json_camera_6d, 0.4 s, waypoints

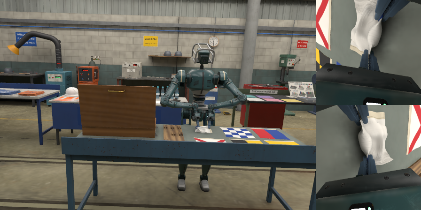R 387 212 2245, 11 94 -34, 0 -34 -94, 3. L 484 214 2238, -18 92 -35, -1 35 94, 4. Base. Camera 663, 3 -98 -20
{"right": {"position": [0.387, 0.212, 2.245], "rotation": [0.994, -0.101, 0.040, 0.004, -0.339, -0.941], "gripper": 0.003}, "left": {"position": [0.484, 0.214, 2.238], "rotation": [-0.984, -0.172, 0.051, -0.012, 0.351, 0.936], "gripper": 0.004}, "base": [0.000, 0.000, 0.000]}

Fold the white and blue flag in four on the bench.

{"right": {"position": [0.386, 0.212, 2.244], "rotation": [0.994, -0.100, 0.041, 0.004, -0.340, -0.940], "gripper": 0.024}, "left": {"position": [0.484, 0.214, 2.238], "rotation": [-0.984, -0.172, 0.051, -0.013, 0.351, 0.936], "gripper": 0.024}, "base": [0.000, 0.000, 0.000]}
